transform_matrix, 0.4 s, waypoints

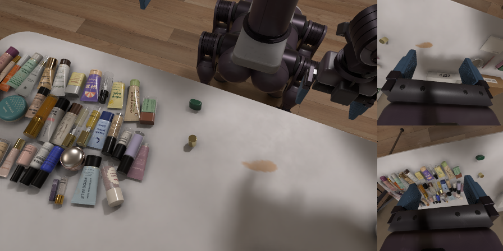R 532 -318 1009, 0 0 -100, 0 100 0, 94. L 616 159 952, 0 0 -100, 0 100 0, 94. Camera 1011 0 1423, -46 -15 -88, -34 94 2
right matrix: -1.000 0.000 0.000 0.532 0.000 1.000 0.000 -0.318 0.000 0.000 -1.000 1.009; gripper: 0.094
left matrix: -1.000 0.000 0.000 0.616 0.000 1.000 0.000 0.159 0.000 0.000 -1.000 0.952; gripper: 0.094

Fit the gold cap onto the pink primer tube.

right matrix: -1.000 0.000 0.000 0.541 0.000 1.000 0.000 -0.317 0.000 0.000 -1.000 1.004; gripper: 0.089
left matrix: -0.999 -0.053 0.000 0.618 -0.053 0.999 0.000 0.149 0.000 0.000 -1.000 0.947; gripper: 0.089
